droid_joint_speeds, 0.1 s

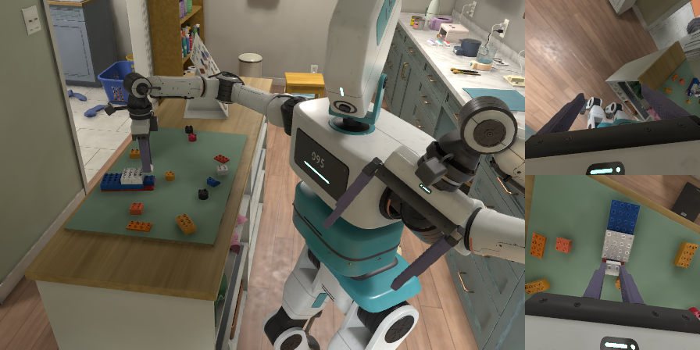R joints 76 77 -64 90 -93 102 30, 427 -495 88, 0 1 -100, -31 -95 -1, 30. L joints 45 110 14 128 -40 95 -105, 250 285 322, 35 -25 -90, 40 -83 39, 128. Torso joints 352. Base. Camera 637 645 770, -40 -74 -53, -89 45 4

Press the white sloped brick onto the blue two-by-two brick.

[-0.01, 0.01, 0.00, 0.00, 0.00, -0.02, 0.09, 0.84, 0.01, 0.00, 0.00, 0.00, 0.00, 0.00, 0.00, 0.00, 0.000, 0.000, 0.000, 0.00]
